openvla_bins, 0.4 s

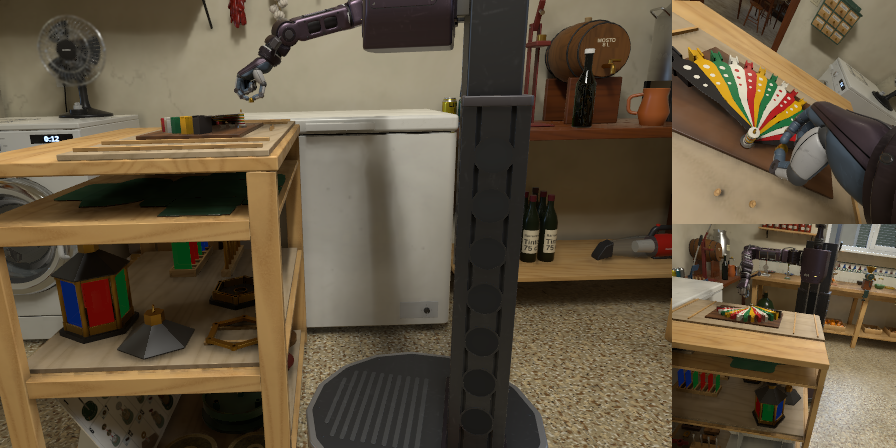R -231 -328 1301, 0 99 10, -99 -1 12, 4, tips 15 25 91, 15 46 93, 5 37 54, -9 36 48, -18 35 44. Base. Camera 944, -2 -96 -27

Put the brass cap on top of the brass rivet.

115 137 112 128 109 124 0 128 128 128 128 128 128 128 128 128 128 128 128 128 128 128 128 128 128
